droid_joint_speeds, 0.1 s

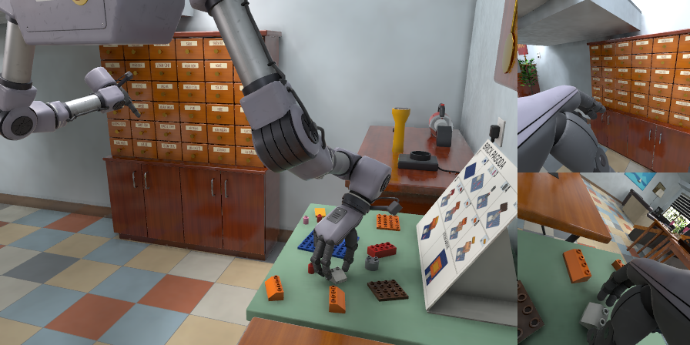R joints -11 28 84 47 -108 -151, 191 -430 24, -2 1 -100, -85 52 2, 40, tips 15 20 124, 23 74 125, 5 75 125, -11 40 66, -27 38 59. L joints -9 24 110 -22 -48 92, 511 436 294, 66 -9 -75, -46 -83 -30, 96, tips 15 12 123, 26 -105 124, 5 -106 125, -16 -106 122, -40 -102 103. Torso joints 650. Base. Camera -622 -661 496, 85 44 -29, 46 -89 -1

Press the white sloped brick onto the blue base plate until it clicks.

[0.00, 0.01, -0.04, 0.00, 0.02, -0.03, 0.70, 0.000, 0.000, 0.000, 0.000, 0.000, 0.000, 0.000, 0.000, 0.000, 0.000, 0.000, 0.000, 0.000, 0.000, 0.000, 0.00, 0.00, 0.00, 0.00, 0.00, 0.00, 0.00, 0.000, 0.000, 0.000, 0.000, 0.000, 0.000, 0.000, 0.000, 0.000, 0.000, 0.000, 0.000, 0.000, 0.000, 0.000, 0.000, 0.000, 0.000, 0.00]
